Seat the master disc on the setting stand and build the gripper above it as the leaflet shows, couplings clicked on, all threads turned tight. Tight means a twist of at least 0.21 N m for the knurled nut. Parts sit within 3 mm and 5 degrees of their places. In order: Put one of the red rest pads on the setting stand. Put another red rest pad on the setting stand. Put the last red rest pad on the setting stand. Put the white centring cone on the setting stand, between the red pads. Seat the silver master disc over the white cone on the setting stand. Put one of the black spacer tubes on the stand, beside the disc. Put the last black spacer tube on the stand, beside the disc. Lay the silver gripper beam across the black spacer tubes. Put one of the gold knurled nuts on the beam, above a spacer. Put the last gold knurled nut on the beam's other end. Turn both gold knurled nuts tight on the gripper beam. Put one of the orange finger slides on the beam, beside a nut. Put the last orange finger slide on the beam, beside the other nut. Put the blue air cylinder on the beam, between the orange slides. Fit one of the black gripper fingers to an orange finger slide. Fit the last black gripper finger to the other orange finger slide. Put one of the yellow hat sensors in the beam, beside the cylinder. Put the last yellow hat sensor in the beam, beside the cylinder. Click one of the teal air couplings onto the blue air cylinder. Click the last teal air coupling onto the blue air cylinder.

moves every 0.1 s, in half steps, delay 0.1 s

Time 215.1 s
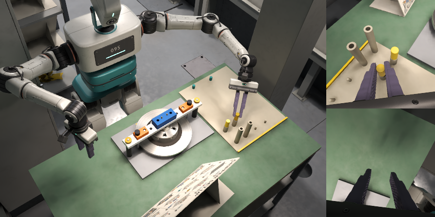C552 R431804430500600500423500563045e365739466 L597829500488577437402500518018e564777606

L500444500
L496448498500504500500
L486448495500508500500
L457444486500512500500
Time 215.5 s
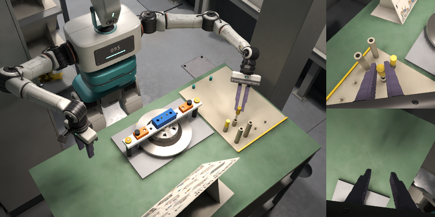C552 R431804430500600500423500563045e365739466 L596819499487577437402500520018e564774605

L427442479500516500500
L409452474500516500500
L403462472500516502500
L401466470500516502500
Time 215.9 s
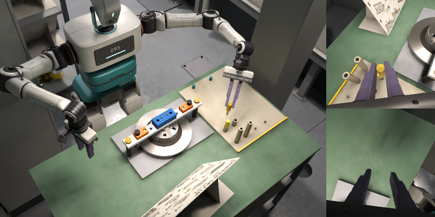C552 R431804430500600500423500563045e365739466 L577806494480577439405500532018e564771604

L399466470500516502500e499480482
L397466470500516500500
L399466472500516500500
L399466470500516502500
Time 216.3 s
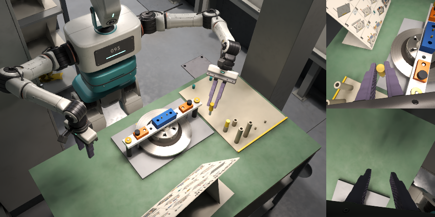C552 R431804430500600500423500563045e365740466 L558800489474577442409501541018e564768601

L399466470500516502500
L399466470500516500500
L401466472498516500500
L401468472498516502500e490474454
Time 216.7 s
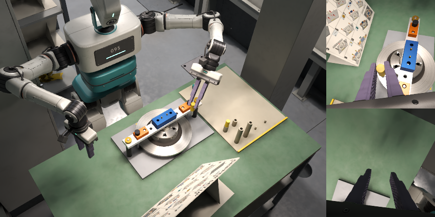C552 R431804430500600500423500563045e365740466 L535793482467577445415500552018e563764592

L399468472500516502500
L399472470500516500500
L397478470500516500500
L399498472498520500500
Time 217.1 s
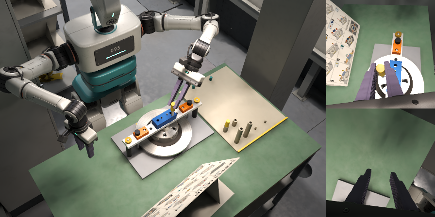C552 R431804430500600500423500563045e365739466 L513786476460577450421500562018e560758580

L405520474498522500500
L425552479500522502500
L451574488500520502500
L476568495498514502500
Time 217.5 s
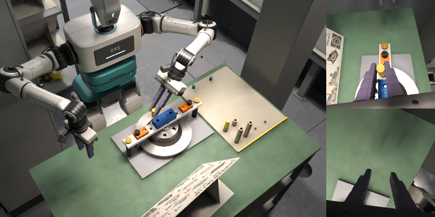C552 R430804430500600500423500563045e365739466 L494793471453577457432500574018e556759568

L492546500500508500500
L498522502
L500508500
hold
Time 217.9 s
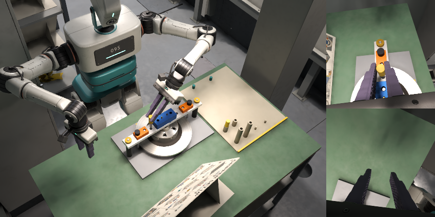C552 R431804430500600500423500563045e365739466 L492802471450577459436500577018e556765566

hold
L500502500
L500506500498500500500
L500512500
L502516500
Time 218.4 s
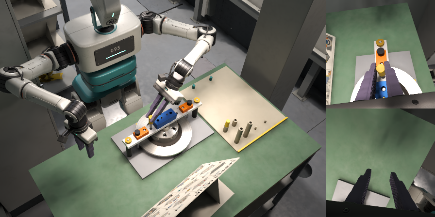C552 R431804430500600500423500563045e365739466 L492803471450577459436500577018e556766566

L502518500
L500518500e500500500
L500512500
hold
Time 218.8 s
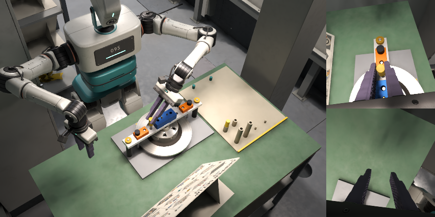C552 R431804430500600500423500563045e365739466 L492807471450576459437500577018e557767567

hold
L500520500
L500540500
L500538500
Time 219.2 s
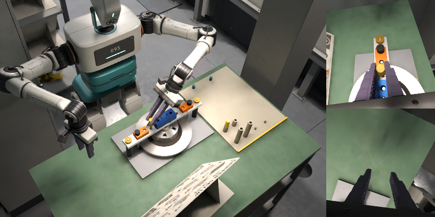C552 R431804430500600500423500563045e365739466 L493809471451577459436500577018e557768567

L500524500500500500510
L500512502
hold
hold
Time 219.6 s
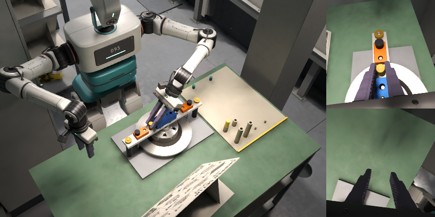C552 R431804430500600500423500563045e365739466 L493815471450577459436500577028e557770567

L500496498
L500476498
L500458500
L504458502
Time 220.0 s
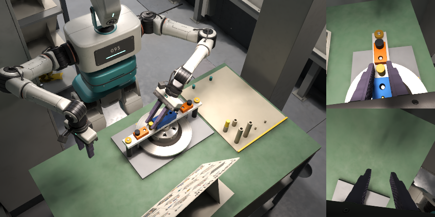C552 R431804430500600500423500563045e365739466 L493813471450576459436500577028e557770567

L516468501500498502500
L546484502498496502500
L578496503496496504500
L594508506496496504500
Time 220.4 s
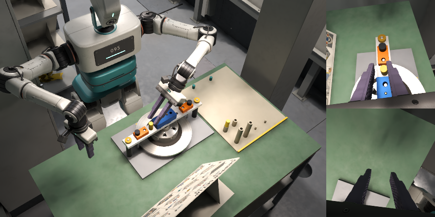C552 R430804430500600500423500563045e365739466 L497806471451576458435500576028e558768569

L600516508496494504503
L602518508496494504500
L602518510498496504500
L603518512498496502500e509512528
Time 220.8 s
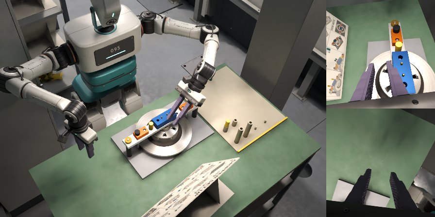C552 R431804430500600500423500563045e365739466 L519808473450573454432500574028e561773577

L603520516496494502500e507510528
L601518522496494502500
L599520524496494504500
L597518528496494504500
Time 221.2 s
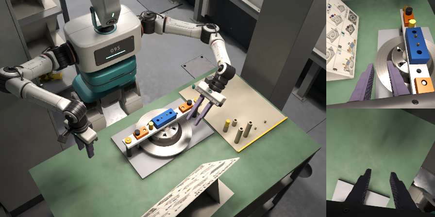C552 R431804430500600500423500563045e365740466 L541812476449570450430500571031e563776583

L597518532498494502500
L598516534498494502500
L596518536496494502500
L594522538496494502500
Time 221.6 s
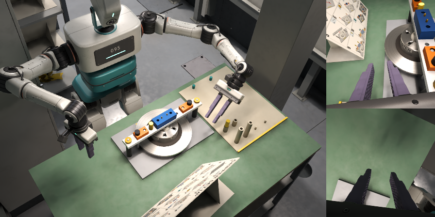C552 R431804430500600500423500563045e365739466 L563816483449567446427500568031e563779586

L588524534496496502500
L565528525498496502500
L539530514500496502500
L518520505500498500500
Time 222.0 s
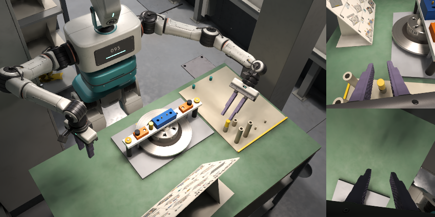C552 R431804430500600500423500563045e365739466 L581821490450564442425500566031e562781582

hold
hold
hold
L500514500
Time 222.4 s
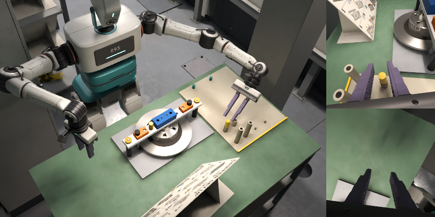C552 R431804430500600500423500563045e365739466 L583824490450564442424500565031e562782580

L500530500
L500538500
L500536500
L500528500
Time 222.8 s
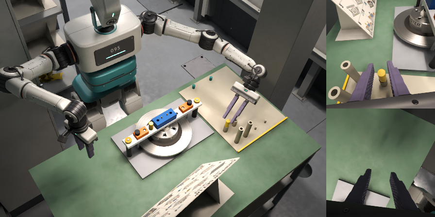C552 R431804430500600500423500563045e365739466 L584829491450564442424500565031e561784580

L500520500
L500510498
hold
L500500500
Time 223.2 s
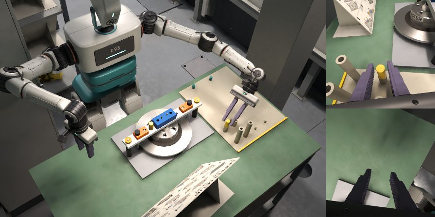C552 R431804430500600500423500563045e365739466 L584834490450564442424500565031e561786579

L500500502500500500469
hold
hold
hold
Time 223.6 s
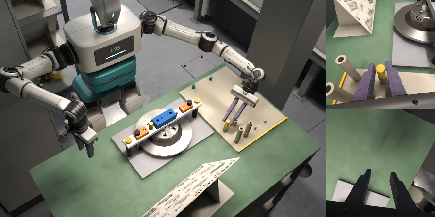C552 R431804430500600500423500563045e365739466 L584834491450564442424500565019e561786580

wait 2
L500496500
L500476500
L500452500
L500442500
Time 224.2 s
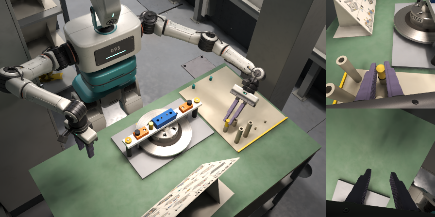C552 R431804430500600500423500563045e365739466 L584832491450564442424500565018e561785580

L500444500
L498448500
L490446500500502500500
L468434501500506500500
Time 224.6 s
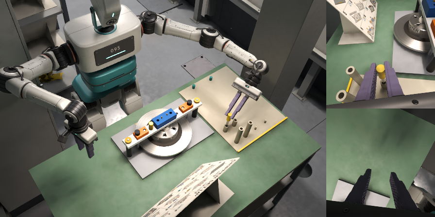C552 R431804430500600500423500563045e365739466 L583818491450564442424500565018e562779582

L444424500500508500500e509470534
L422434503500508500500e508476550
L406452504500508502500
L398466504498508502500
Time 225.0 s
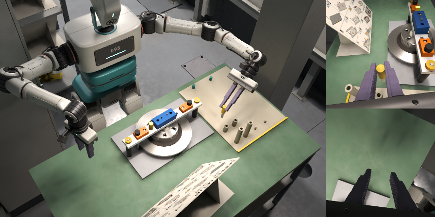C552 R431804430500600500423500563045e365740466 L572805491448565444427500568018e564774588

L396472502498508502500
L396476502500506502500
L396476502500506502500
L394476502500508502500
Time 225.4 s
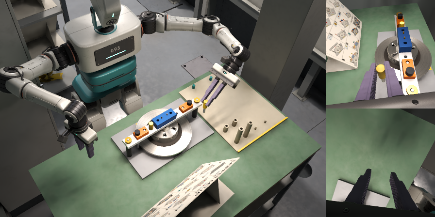C552 R431804430500600500423500563045e365740466 L550799492445565447430500572018e564774597

L396480502500508502500
L406502504498508502500
L422524503498508500500e500504502
L456534502e500506500
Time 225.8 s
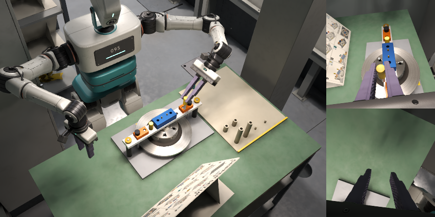C552 R431804430500600500423500563045e365739466 L525797493442564450435500576018e565774599

L484532501500502502500e502508502
L498520500500502502500
hold
hold
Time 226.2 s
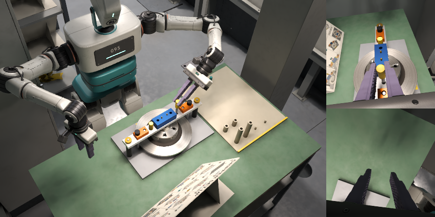C552 R431804430500600500423500563045e365740466 L522802493441564451436500577018e565775599

hold
L500504500
L500508500
L500512502500500498500
L502516502
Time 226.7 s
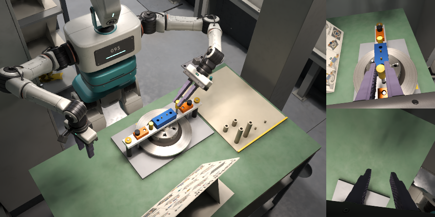C552 R431804430500600500423500563045e365740466 L521803493441564451436500577018e565775599

L500518500
L500518498
L500512500
hold
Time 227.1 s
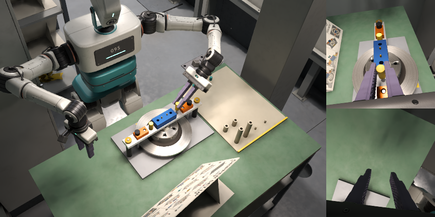C552 R431804430500600500423500563045e365740466 L522806493441565451436501577018e565776600

hold
hold
L500520500
L500540500
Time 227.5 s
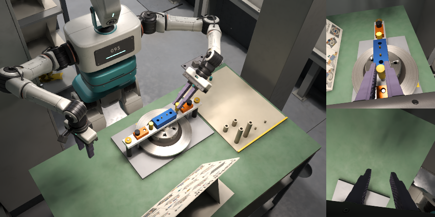C552 R431804430500600500423500563045e365740466 L522807493441565451436501577018e565777600

L500538500
L500524500500500500510
L500512500
hold
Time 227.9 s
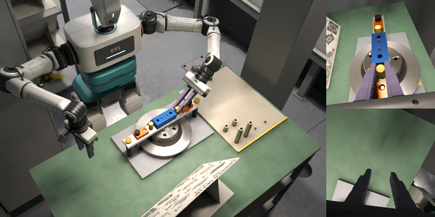C552 R431804430500600500423500563045e365740466 L522814493441564451436501577018e564779601

hold
L500496500
L500476500
L500456502
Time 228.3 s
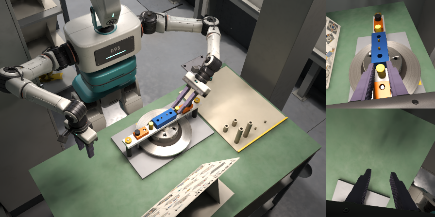C552 R431804430500600500423500563045e365740466 L522814493441565451436500577028e564779601

L500458508504498498500
L505474522506498496500
L510500556510496492500
L516520585511494488500
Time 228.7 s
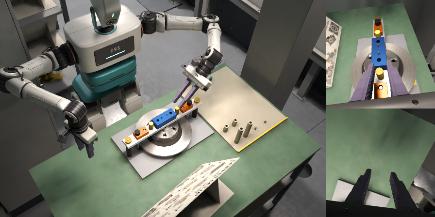C552 R431804429500600500423500563045e365740466 L522807497444567452436500576028e565776601

L518534601513494485500
L520538605513494485500
L524542605513494487500
L530542603513496487500
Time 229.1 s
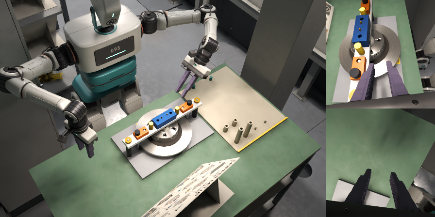C552 R431804430500600500423500563045e365740466 L527814519454577456431500573028e562775620

L538542600515496487500
L544542598515494487500
L552542596515494487500
L556542594515494487500
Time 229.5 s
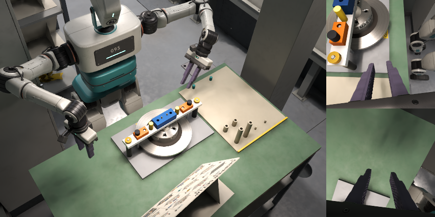C552 R431804430500600500423500563045e365740466 L536823541464585462428500569028e554774638

L556550588515494485500
L549558578517494485500e470500539
L534560553515494487500e485504521
L519556527512496492500
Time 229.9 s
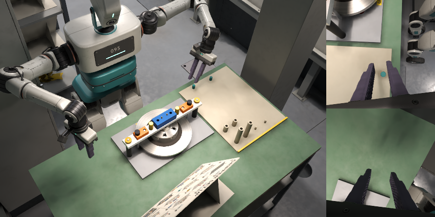C552 R431804430500600500423500563045e365740466 L547835559475592471425500566028e546773650

L508534510
L502512502502500498500
hold
hold
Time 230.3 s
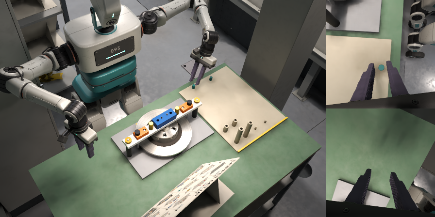C552 R431804430500600500423500563045e365740466 L549841561478594474424500565028e545773651

L500520500
L500542500
L500544500
L500532500
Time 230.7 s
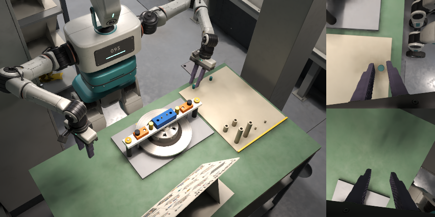C552 R431804430500600500423500563045e365740466 L549846561477594474424500565028e546773651

L500518500
hold
hold
L500498500500500500472
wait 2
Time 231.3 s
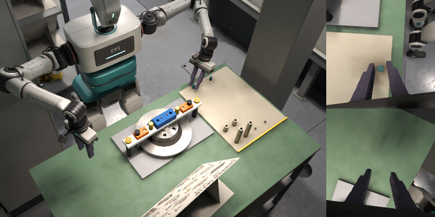C552 R431804430500600500423500563045e365740466 L549850560478594474424500565028e546773650

hold
hold
hold
L500498500
L500486500
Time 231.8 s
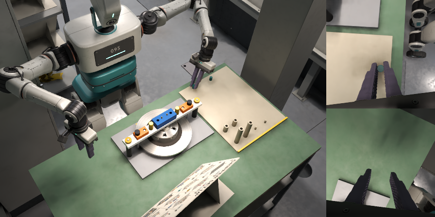C552 R431804430500600500423500563045e365740466 L549849560478594474424500565015e546773650

L498472498500498500500
L489452486500494500500
L477436471500492500500
L462438448500492500500
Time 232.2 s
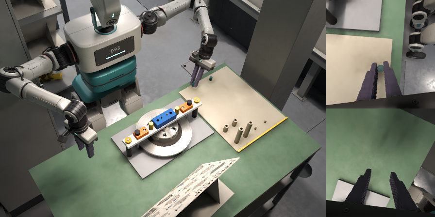C552 R431804430500600500423500563045e365740466 L547841558479594473422500563015e547773650

L447448430500492500500
L441456422500490500500
L441460420500490502500
Re500498500 L443460418500490502500e546496406
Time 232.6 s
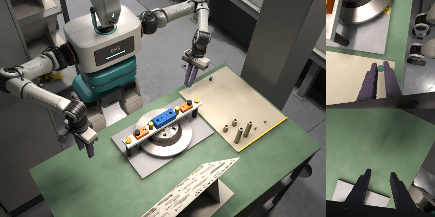C552 R431804430500600500423500563045e365740466 L537831546481594472418500558015e554775639

L444460416498490502500
L448460414498490500500
L450460414498490500500
L454458412500490500500
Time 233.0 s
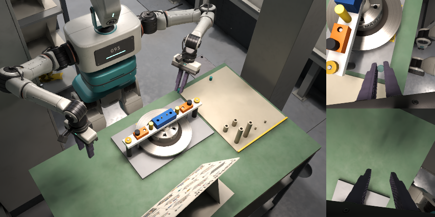C552 R431804430500600500423500563045e365739466 L525822528482594471414500552015e563773616

L456458410498490500500
L460460408498490500500e493468392
L464460407498490500500
L468460405498490500500
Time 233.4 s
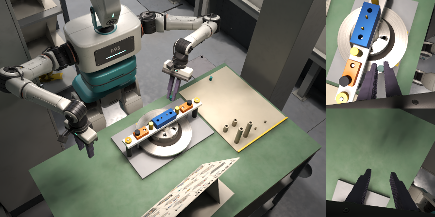C552 R431804430500600500423500563045e365739466 L515813508485594470411500545015e564768590

L468462405498490500500
L470468411498490500500
L473478419498492500500
L484498447498494500500
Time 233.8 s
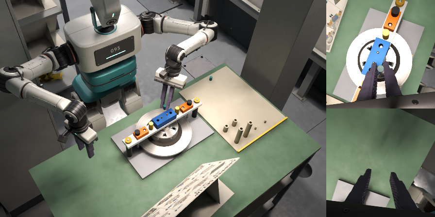C552 R431804430500600500423500563045e365739466 L508805488487594469408500538015e557762569

L493514476498496500500
L500514494
hold
hold
